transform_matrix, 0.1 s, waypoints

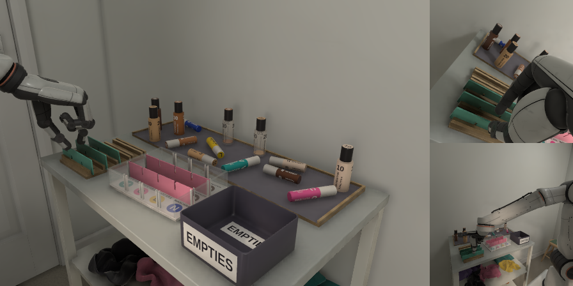R 497 324 877, 15 0 -99, 97 -17 15, 3, tips 21 49 176, 22 85 178, 9 62 105, -14 57 94, -30 56 84. Base. Camera 115 -455 1200, 71 60 -38, 65 -76 1
matrix: 0.166 0.974 0.154 0.497 0.986 -0.168 -0.001 0.324 0.025 0.152 -0.988 0.877; gripper: 0.003; thumb: 0.021 0.049 0.176; index: 0.022 0.085 0.178; middle: 0.009 0.062 0.105; ring: -0.014 0.057 0.094; little: -0.030 0.056 0.084
base: 0.000 0.000 0.000

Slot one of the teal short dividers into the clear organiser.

matrix: 0.167 0.974 0.154 0.497 0.986 -0.169 -0.001 0.322 0.025 0.152 -0.988 0.869; thumb: 0.021 0.049 0.177
